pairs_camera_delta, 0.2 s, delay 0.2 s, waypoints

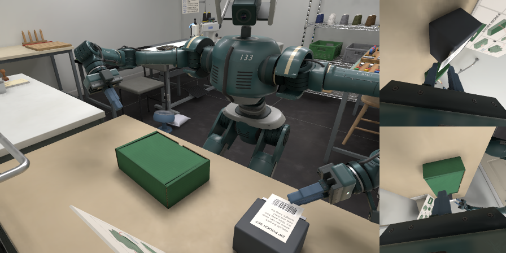R -237 -68 812, 52 86 -5, 67 -37 65, 0. L 241 169 566, -90 41 18, -38 -51 -77, 26. Base. Camera 501, -1 -88 -47

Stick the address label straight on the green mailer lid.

R: position x=-1 y=-1 z=+0 rotation rx=-0.3 ry=-0.1 rz=+0.1 grip=+1 | L: position x=-8 y=+5 z=-2 rotation rx=-0.1 ry=-0.3 rz=-0.2 | base forward=-1 left=+0 turn_left=+0.0
